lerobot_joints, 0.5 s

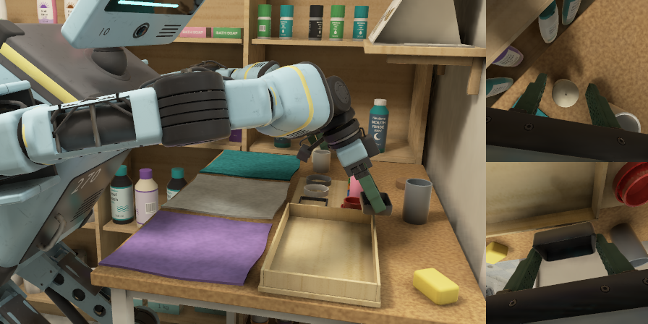R joints 139 7 -101 72 -101 71 63, 683 1 87, 50 3 -87, -8 100 -1, 75. L joints 143 79 -106 102 -106 76 56, 547 528 44, 36 21 -91, 52 -85 1, 56. Torso joints 271. Base. Camera 620 -892 397, -20 94 -27, 98 22 2
{"right_j1.pos": 139.3, "right_j2.pos": 7.1, "right_j3.pos": -101.2, "right_j4.pos": 71.6, "right_j5.pos": -100.9, "right_j6.pos": 71.4, "right_j7.pos": 63.4, "right_grip.pos": 69, "left_j1.pos": 142.8, "left_j2.pos": 78.9, "left_j3.pos": -105.8, "left_j4.pos": 101.7, "left_j5.pos": -106.5, "left_j6.pos": 75.9, "left_j7.pos": 56.3, "left_grip.pos": 51, "t1.pos": 271.5, "forward.pos": 0.0, "left.pos": 0.0, "turn_left.pos": 0.0}

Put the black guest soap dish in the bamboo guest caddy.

{"right_j1.pos": 143.0, "right_j2.pos": -0.8, "right_j3.pos": -101.7, "right_j4.pos": 79.6, "right_j5.pos": -100.1, "right_j6.pos": 76.9, "right_j7.pos": 81.9, "right_grip.pos": 66, "left_j1.pos": 142.9, "left_j2.pos": 78.9, "left_j3.pos": -105.7, "left_j4.pos": 101.7, "left_j5.pos": -106.5, "left_j6.pos": 76.0, "left_j7.pos": 56.3, "left_grip.pos": 51, "t1.pos": 271.2, "forward.pos": 0.0, "left.pos": 0.0, "turn_left.pos": 0.0}
